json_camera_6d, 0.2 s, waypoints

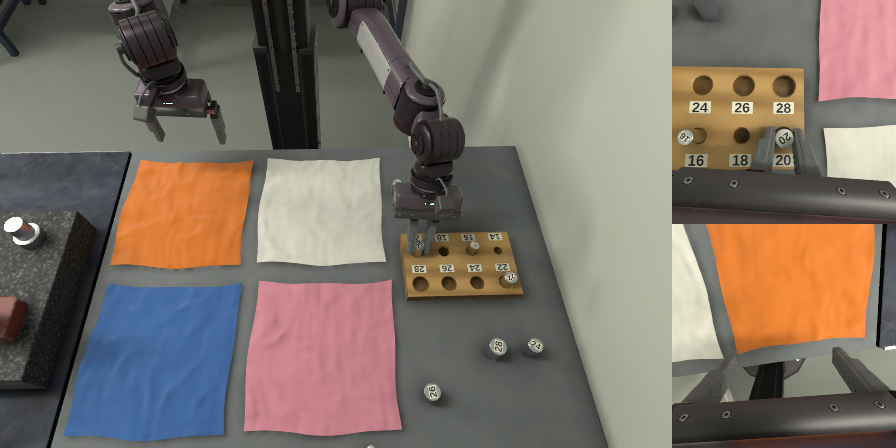R -280 -171 786, -1 49 87, -100 -5 2, 110. L 154 40 759, -2 82 58, -100 -5 2, 19. Base. Camera 1626, 1 -49 -87
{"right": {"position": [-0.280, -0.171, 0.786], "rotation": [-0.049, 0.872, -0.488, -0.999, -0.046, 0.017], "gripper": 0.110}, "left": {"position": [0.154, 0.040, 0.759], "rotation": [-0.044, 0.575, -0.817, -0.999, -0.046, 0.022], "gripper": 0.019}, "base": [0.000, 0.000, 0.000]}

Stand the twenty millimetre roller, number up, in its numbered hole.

{"right": {"position": [-0.280, -0.171, 0.786], "rotation": [-0.049, 0.871, -0.489, -0.999, -0.046, 0.018], "gripper": 0.110}, "left": {"position": [0.154, 0.041, 0.762], "rotation": [-0.046, 0.581, -0.812, -0.999, -0.043, 0.026], "gripper": 0.008}, "base": [0.000, 0.000, 0.000]}
